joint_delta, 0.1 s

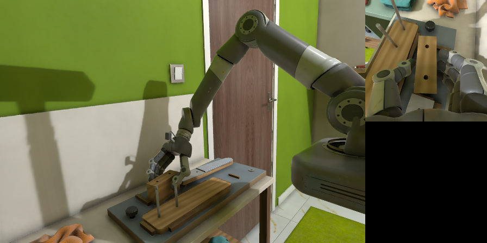R joints 1 44 16 105 32 56 -57, 533 292 77, -19 67 -72, 96 27 0, 53, tips 0 -38 175, 30 38 178, 0 38 178, -30 38 178. Torso joints 717. Camera -69 685 426, 76 -62 -18, -64 -77 -6

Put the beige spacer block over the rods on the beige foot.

R500499500501501499500501t500500500i500499500m500499500r500499500
